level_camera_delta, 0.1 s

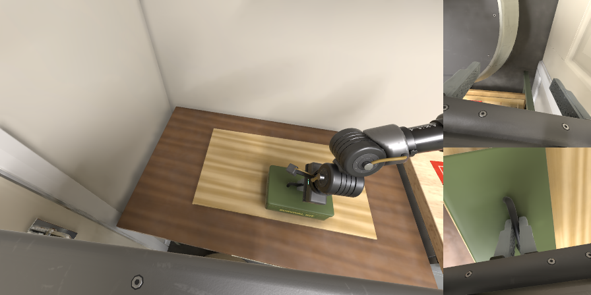R 264 607 269, -2 94 35, 19 -33 92, 9. L -271 1094 -19, 1 100 9, -94 -2 33, 110. Camera 1519, 0 82 57, 100 0 0

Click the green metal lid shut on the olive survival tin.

R500501500500500500513 L500500500500500500500
